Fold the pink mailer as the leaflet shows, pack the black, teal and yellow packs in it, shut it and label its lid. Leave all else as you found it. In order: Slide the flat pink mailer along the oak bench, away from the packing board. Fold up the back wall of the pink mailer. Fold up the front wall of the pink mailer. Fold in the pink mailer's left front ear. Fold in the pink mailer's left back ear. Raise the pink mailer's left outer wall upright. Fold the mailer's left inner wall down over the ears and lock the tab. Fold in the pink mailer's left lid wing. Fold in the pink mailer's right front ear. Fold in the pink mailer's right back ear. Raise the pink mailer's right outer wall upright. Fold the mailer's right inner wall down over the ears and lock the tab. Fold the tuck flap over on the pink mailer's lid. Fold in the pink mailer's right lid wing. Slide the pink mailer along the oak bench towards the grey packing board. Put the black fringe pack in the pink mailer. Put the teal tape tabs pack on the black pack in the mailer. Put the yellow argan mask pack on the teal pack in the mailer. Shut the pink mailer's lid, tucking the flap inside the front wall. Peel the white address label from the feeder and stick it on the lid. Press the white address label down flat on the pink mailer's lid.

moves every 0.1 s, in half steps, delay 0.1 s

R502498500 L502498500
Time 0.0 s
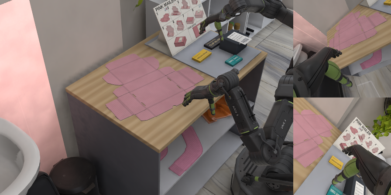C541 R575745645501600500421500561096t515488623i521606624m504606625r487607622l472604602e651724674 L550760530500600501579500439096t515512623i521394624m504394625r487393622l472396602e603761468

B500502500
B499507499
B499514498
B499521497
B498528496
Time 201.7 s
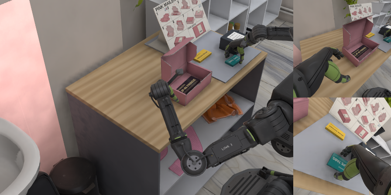C541 R611788653500600500430500571069t515505624i523589625m507589626r490540566l479539560e704745638 L520761550549582530553500415069t515496624i524411625m506411625r490460566l478461560e537762457

hold
R502498498
Rt500505500i500495500m500495500
hold
Rt500505500i500495500m500495500
Rt500504500i500495500m500495500
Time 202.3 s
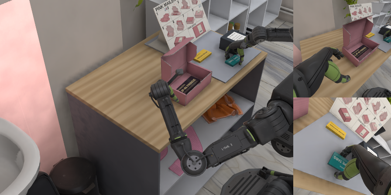C541 R611789653500600500430500571062t515508624i523585625m506585626r490540566l479539560e705746638 L520761550549582530553500415069t515496624i524411625m506411625r490460566l478461560e537762457

Rt500504500i500495500m500495500
Rt500504500i500495500m500495500
Rt500504500i500495500m500495500
Rt500504500i500495500m500494500
Rt499500500i501500500m500499500
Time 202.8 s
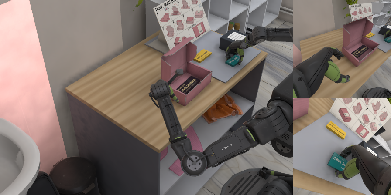C541 R611789653500600500430500571050t515513624i523578625m506579626r490540566l479539560e705746638 L520761550549582530553500415069t515496624i524411625m506411625r490460566l478461560e537762457

Rt500505500i500499500m500498499r500500499l500500499
Rt501511499i500497500m500496499r500500497l500500497
Rt501514498i499494499m500494498l501500497
Rr500500497
R502488498t501514498i499492499m499492498r500500497l501501498
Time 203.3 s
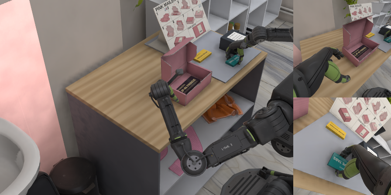C541 R611789653500600500430500571047t515515624i524577625m507577625r490540564l479539557e705746638 L520761550549582530553500415069t515496624i524411625m506411625r490460566l478461560e537762457

R500472498l501500498
R497454493r500500497l500500498
R495444487r500500497l500500498
R496460489
Rr500501497l500501498
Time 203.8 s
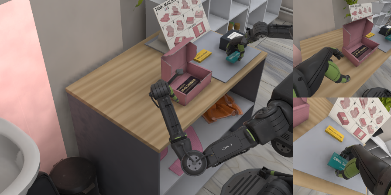C541 R610781651500600500430500571047t515515624i523577625m506577625r491540560l479540554e703744639 L520761550549582530553500415069t515496624i524411625m506411625r490460566l478461560e537762457

hold
hold
R502498498t500514498m500493499r499501499l500501499
R501490496500498500500
R496458481500490500500e495480503
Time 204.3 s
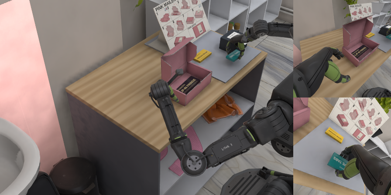C541 R610779651500600500430500571047t515515624i523577625m506577625r490542557l478541552e703744639 L520761550549582530553500415069t515496624i524411625m506411625r490460566l478461560e537762457

R483426464500482500500r500501499
R457436445500484500500
R430468437500490500500
R416490436
R411496437
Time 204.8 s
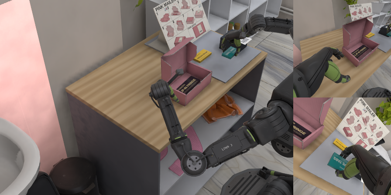C541 R598767639500600500422500563047t515515624i523577625m506577626r490542556l478541551e692739641 L520761550549582530553500415069t515496624i524411625m506411625r490460566l478461560e537762457

R414498434e394490497
R417498429
R425498424
R430500419
R434500418
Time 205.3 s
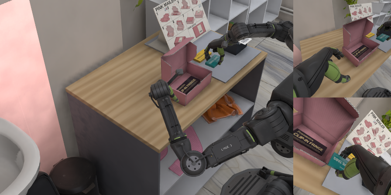C541 R575767620500600500422500563047t515515624i523577625m506577626r490542556l478541551e663738639 L520761550549582530553500415069t515496624i524411625m506411625r490460566l478461560e536763457

R435500414
R435502416e411492456
R431504421e413486448
R420508454
R415522487
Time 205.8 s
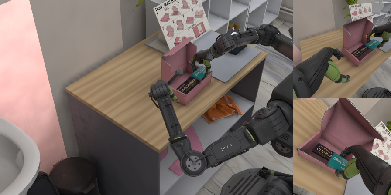C541 R556768598500600500422500563047t515515624i523577625m506577626r490542556l478541551e638735628 L520761550549582530553500415069t515496624i524411625m506411625r490460566l478461560e537762457

R435552506
R462578512
R485574511
R496554507
R502526502
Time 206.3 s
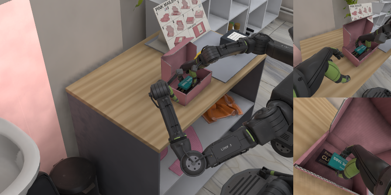C541 R543785599500600500422500563047t515515624i523577625m506577626r490542556l478541551e629744621 L520761550549582530553500415069t515496624i524411625m506411625r490460566l478461560e537762457

hold
hold
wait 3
R503498503
hold
hold
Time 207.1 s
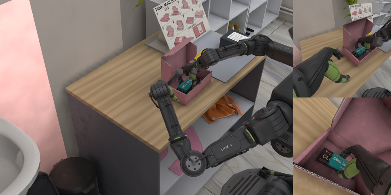C541 R543786600500600500422500563047t515515624i523577625m506577626r490542556l478541551e630745621 L520761550549582530553500415069t515496624i524411625m506411625r490460566l478461560e537762457

hold
Rt501507499i500496499m500496499
Rt501500500i500499500m500499500
Rt500498500i500502500m500502500
Rt500497500i500505500m500505500
Rt499491500i500511500m500512500r500499502l500499502
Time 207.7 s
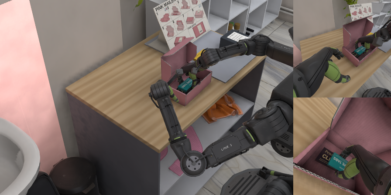C541 R543786600500600500422500563051t515512624i523578625m506578626r490542556l478541551e630745621 L520761550549582530553500415069t515496624i524411625m506411625r490460566l478461560e537762457

Ri500510500r500497503l500499504
Rt500495500i500506500m500506500r500498506l500499503
Rr500499504l501499505
Rr500500503
Rr500500502l501499504
